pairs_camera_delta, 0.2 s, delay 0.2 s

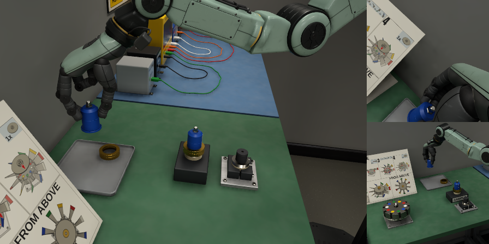R -197 -24 657, -7 86 50, -99 -1 -12, 28, tips 20 31 148, 31 78 150, 8 78 150, -13 52 67. Camera 517, 6 -86 -51

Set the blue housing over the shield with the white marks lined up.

position x=+75 y=-10 z=+6 rotation rx=-0.2 ry=+8.2 rz=+3.8 grip=-15 thumb thumb_x=+1 thumb_y=+14 thumb_z=-3 index index_x=-1 index_y=-7 index_z=-2 middle middle_x=+0 middle_y=-7 middle_z=-2 ring ring_x=+0 ring_y=-1 ring_z=+0
